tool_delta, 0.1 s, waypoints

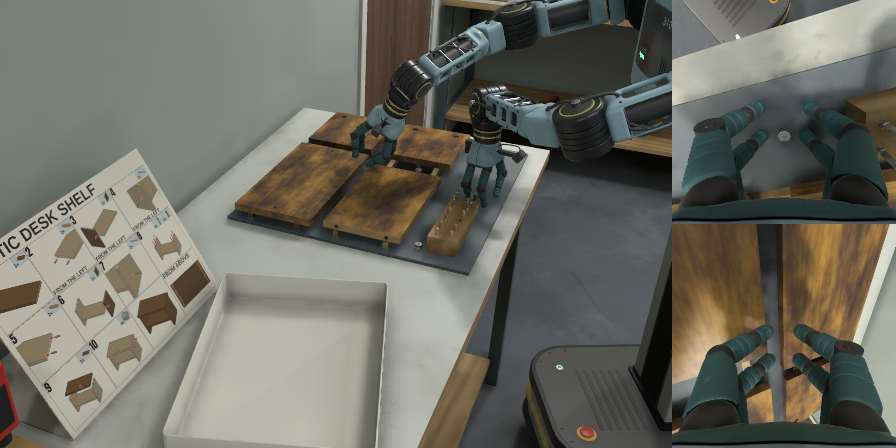R 75 793 1631, -43 88 18, -81 -47 35, 20, tips 19 -18 131, 19 18 131, -19 18 131, -19 -18 131. L 336 843 1531, 4 100 -3, -62 0 -79, 37, tips 19 27 131, 19 -27 131, -19 -26 131, -19 26 131. Base. Camera 869, 0 52 86, 100 -1 0

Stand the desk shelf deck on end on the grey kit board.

R500500500500500500501t500500500i500500500m500500500r500500500 L501500492500500500498t500499500i500500500m500500500r500501500 B500500500
